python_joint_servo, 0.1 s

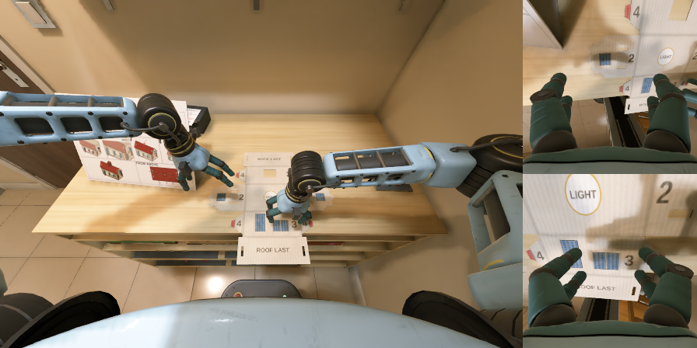R joints 86 40 -103 126 -102 74 -3, 340 -73 46, 0 9 -100, 1 -100 -9, 74, tips 18 -45 130, 19 46 130, -19 46 130, -19 -44 128. L joints 122 51 -126 120 -72 63 -31, 410 155 133, 0 -18 -98, 0 -98 18, 112, tips 19 66 131, 19 -66 131, -19 -66 131, -19 66 131. Torso joints 664. Base. Head 0 54. Camera 127 1 554, 59 0 -81, 0 -100 0
right.servo_j([1.496, 0.699, -1.798, 2.199, -1.777, 1.288, -0.051])
right.gripper.move(0.074)
right.move_thumb(0.018, -0.045, 0.130)
right.move_index(0.019, 0.046, 0.130)
right.move_middle(-0.019, 0.046, 0.130)
right.move_ring(-0.019, -0.044, 0.128)
left.servo_j([2.137, 0.884, -2.203, 2.095, -1.252, 1.098, -0.548])
left.gripper.move(0.112)
left.move_thumb(0.019, 0.066, 0.131)
left.move_index(0.019, -0.066, 0.131)
left.move_middle(-0.019, -0.066, 0.131)
left.move_ring(-0.019, 0.066, 0.131)
torso.move(0.664)
base.move(0.000, 0.000, 0.000)
head.move(-0.001, 0.941)

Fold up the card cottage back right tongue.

right.servo_j([1.486, 1.008, -1.772, 2.206, -1.690, 1.169, -0.370])
right.gripper.move(0.048)
right.move_thumb(0.018, -0.029, 0.113)
right.move_index(0.019, 0.029, 0.113)
right.move_middle(-0.019, 0.029, 0.113)
right.move_ring(-0.019, -0.028, 0.112)
left.servo_j([2.137, 0.884, -2.203, 2.094, -1.253, 1.098, -0.548])
